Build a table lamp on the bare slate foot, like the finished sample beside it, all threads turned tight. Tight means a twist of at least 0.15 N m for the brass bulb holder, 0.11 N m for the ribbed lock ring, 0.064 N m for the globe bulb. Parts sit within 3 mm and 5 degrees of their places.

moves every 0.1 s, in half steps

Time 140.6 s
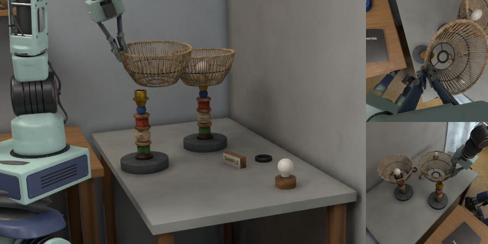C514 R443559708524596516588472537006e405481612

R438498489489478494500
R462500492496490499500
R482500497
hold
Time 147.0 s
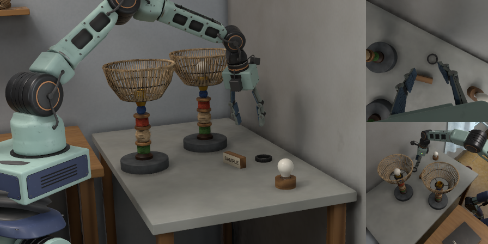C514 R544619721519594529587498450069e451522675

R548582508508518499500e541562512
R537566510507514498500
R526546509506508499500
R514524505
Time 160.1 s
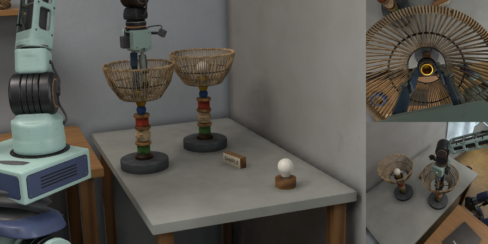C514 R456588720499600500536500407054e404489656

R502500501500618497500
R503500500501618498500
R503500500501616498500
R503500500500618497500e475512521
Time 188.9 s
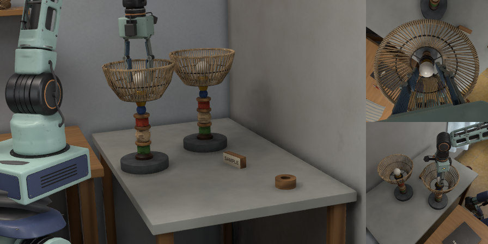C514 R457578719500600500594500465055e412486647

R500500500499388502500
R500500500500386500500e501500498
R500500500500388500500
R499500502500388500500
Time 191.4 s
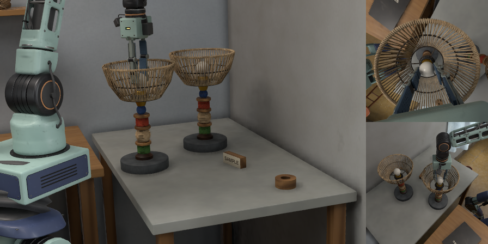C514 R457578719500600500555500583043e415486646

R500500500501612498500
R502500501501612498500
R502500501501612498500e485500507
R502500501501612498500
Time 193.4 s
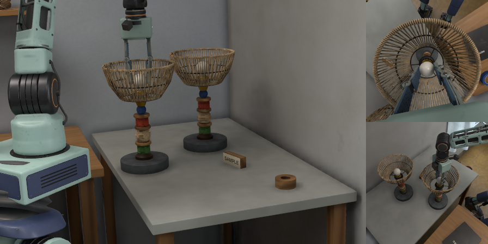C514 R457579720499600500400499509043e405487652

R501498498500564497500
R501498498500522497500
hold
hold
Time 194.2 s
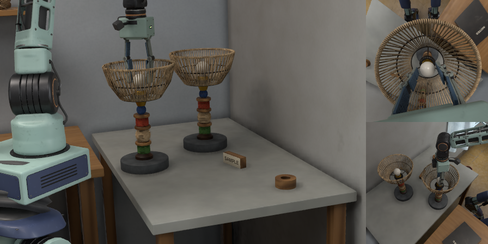C514 R457579719500600500407500537055e405487652

R500502500498492499500
R500502500498460499500
R499500502500426500500
R499500502499408502500
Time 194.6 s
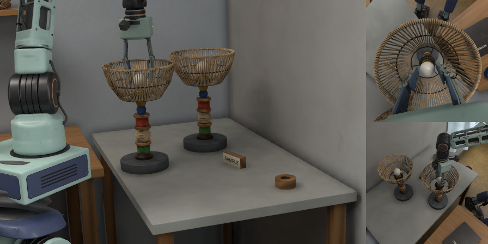C514 R457579720500600500400500509055e405487652

R500500500499406502500
R500500500499404502500
R500500500500404500500
R500500500500406500500e502500497
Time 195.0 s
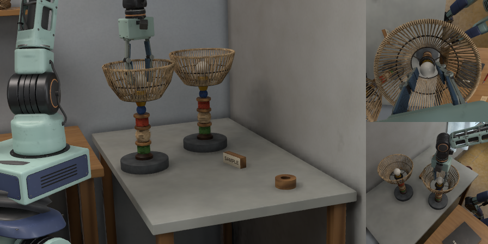C514 R457579719500600500425500434055e408487651

R500500500500412500485
R499500502500446500500
R500500500499482502500
hold
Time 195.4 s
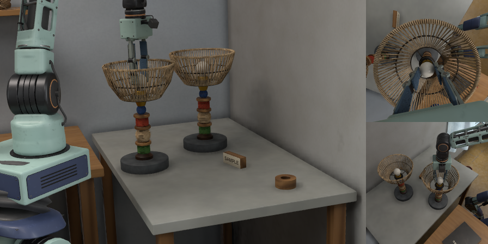C514 R457579720500600500451500413043e408487650

hold
R500500500500500500496
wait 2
R500500500500526500500
R500500500500552500500
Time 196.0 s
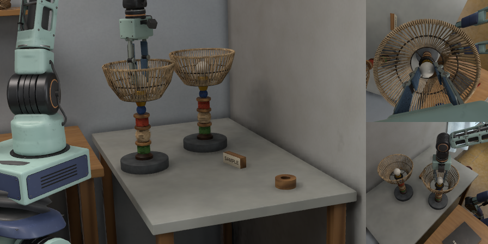C514 R457579719500600500440500420043e408487650

R500500500501562498500
R500500500501558498500
R502500501500548500500
R502500501501536498500
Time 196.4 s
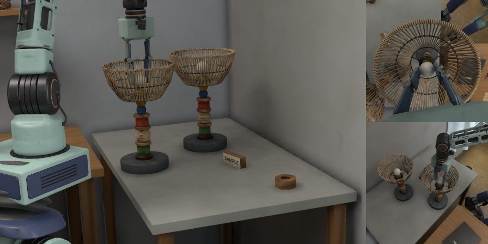C514 R457579719500600499413499450043e407487651

R500500500501532498500
R502500501501532498500
R502500501500530500500
R502500501501528498500
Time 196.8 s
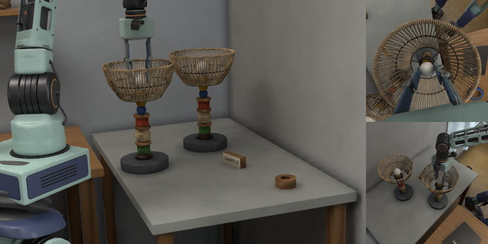C514 R457579719500600499404499471044e406488652

R502500501501518498500
R502500501500506500505
R502500501500502500500
hold
hold
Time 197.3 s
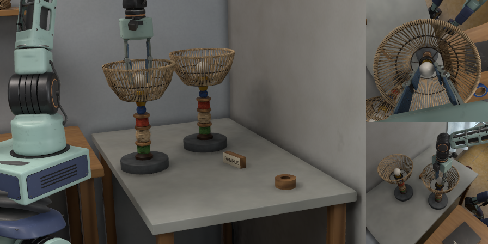C514 R457579719500600500403500476043e406487652

hold
R502500501500500500512
hold
hold
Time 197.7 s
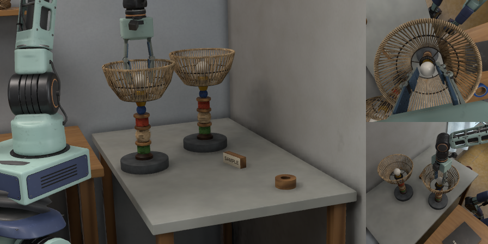C514 R457579720500600500403500476055e406488652

hold
R498492499
R500476500
R498462496
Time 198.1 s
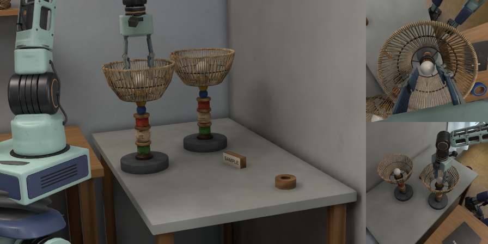C514 R457577720500600500403500476055e406487651

R494458491
R485452477
R475450459
R467448443
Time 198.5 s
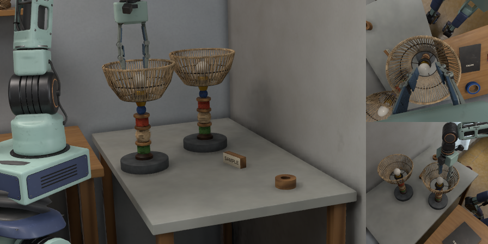C514 R454567714500600500403500476055e405484643

R461450434
R458454429
R456456428
R459460430
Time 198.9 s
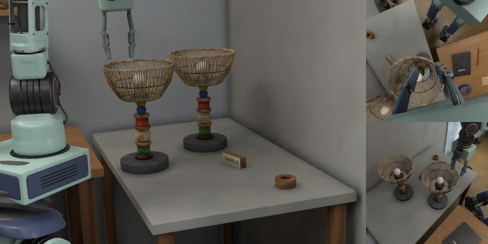C514 R444555697501600500403501476055e404481621

R463466438499500502500
R471472451
R479482467
R487490483
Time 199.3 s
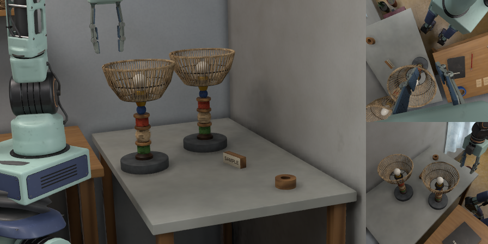C514 R438550688500600500403500476055e405482607

hold
hold
R500500500
hold
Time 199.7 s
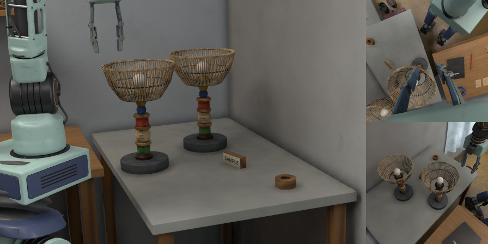C514 R438549687500600500403500476055e405482606

hold
hold
hold
hold
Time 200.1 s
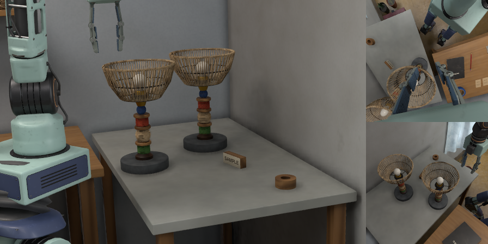C514 R438549687500600500403500476055e405482606

hold
hold
hold
hold
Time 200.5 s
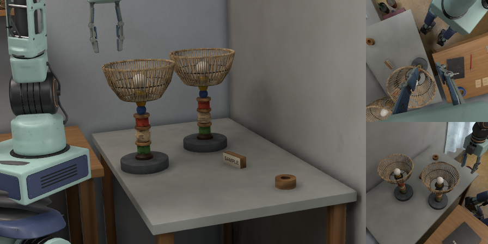C514 R438549687500600500403500476055e405482606

done
